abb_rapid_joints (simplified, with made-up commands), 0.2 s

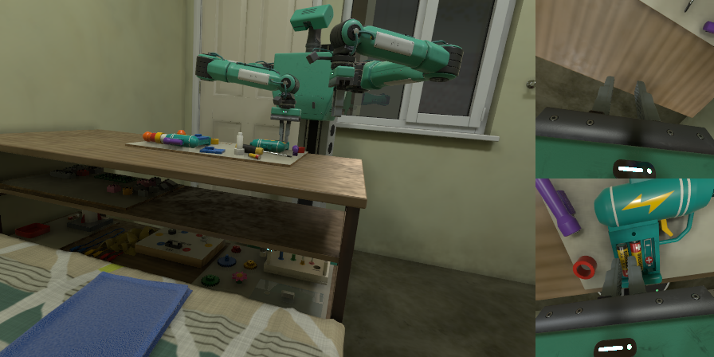R joints 88 8 -99 109 85 -82 87, 421 80 815, 1 0 -100, 26 -97 0, 10. L joints 94 56 -89 98 93 -94 -18, 599 339 931, -1 0 -100, -87 -50 1, 30. Torso joints 535. Camera 1447 623 921, -84 -49 -23, -52 85 8
T_ROB_R: MoveAbsJ [88.2,7.7,-98.9,108.7,84.6,-81.8,86.6], v10, fine, tool0;
T_ROB_R: g_MoveTo 9.7;
T_ROB_L: MoveAbsJ [94.3,56.1,-88.9,98.0,93.3,-94.4,-17.9], v10, fine, tool0;
T_ROB_L: g_MoveTo 30.0;
Set_torso [534.7];

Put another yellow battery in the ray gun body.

T_ROB_R: MoveAbsJ [87.5,7.7,-99.5,108.4,83.9,-81.5,86.5], v30, fine, tool0;
T_ROB_R: g_MoveTo 6.8;
T_ROB_L: MoveAbsJ [94.3,56.0,-88.9,97.9,93.3,-94.5,-17.9], v10, fine, tool0;
